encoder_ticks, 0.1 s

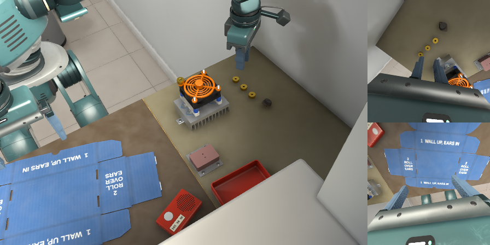R joints 102 13 -84 92 -78 98 -99, 417 13 988, 0 0 -100, 0 -100 0, 110. L joints 82 90 -79 93 91 -92 37, 371 540 893, 0 -1 -100, 56 -83 1, 25. Torso joints 311. Base. Camera 872 147 1459, -57 23 -79, 49 86 -10
3206,2190,1091,3094,1159,3161,921,110,2980,3072,1147,3110,3079,997,2474,25,311,0,0,2048

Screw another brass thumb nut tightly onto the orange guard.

3206,2190,1091,3094,1159,3162,921,110,2926,3065,1114,3089,3070,1084,2679,25,311,0,0,2048
